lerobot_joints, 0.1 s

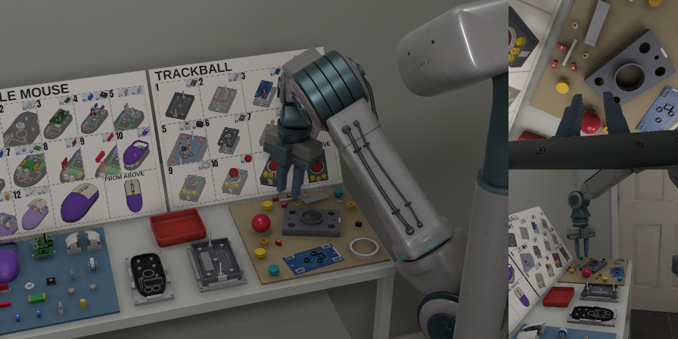R joints -18 39 -42 94 35 60 39, 596 -77 899, 1 9 -100, -96 -27 -4, 25. Torso joints 452. Camera -543 784 1857, 70 -47 -54, -57 -82 -2
{"j1.pos": -18.4, "j2.pos": 39.5, "j3.pos": -41.8, "j4.pos": 93.9, "j5.pos": 35.2, "j6.pos": 60.4, "j7.pos": 38.6, "grip.pos": 23, "t1.pos": 451.8}

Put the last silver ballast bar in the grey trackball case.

{"j1.pos": -15.9, "j2.pos": 42.6, "j3.pos": -44.9, "j4.pos": 90.5, "j5.pos": 35.7, "j6.pos": 62.3, "j7.pos": 47.1, "grip.pos": 23, "t1.pos": 451.8}
